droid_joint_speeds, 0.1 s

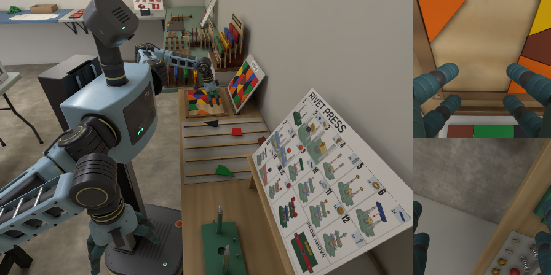R joints 110 113 -81 136 -74 115 164, 249 -402 229, 0 0 -100, 73 68 0, 112, tips 19 -66 131, 19 66 131, -19 66 131, -19 -66 131. L joints 92 131 -105 121 -101 66 102, 251 553 52, 22 8 -97, -34 94 0, 45, tips 18 31 131, 19 -31 131, -19 -30 131, -19 31 131. Torso joints 674. Base. Camera 486 -607 747, -18 75 -63, 97 23 0

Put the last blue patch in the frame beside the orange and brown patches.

[0.01, -0.01, 0.01, -0.01, 0.01, 0.01, 0.01, 0.00, 0.000, 0.000, 0.000, 0.000, 0.000, 0.000, 0.000, 0.000, 0.000, 0.000, 0.000, 0.000, 0.13, -0.84, -0.11, 0.08, -0.22, 0.15, 0.97, 0.58, 0.000, 0.000, 0.000, 0.000, 0.000, 0.000, 0.000, 0.000, 0.000, 0.000, 0.000, 0.000, -0.005, 0.000, 0.000, 0.00]
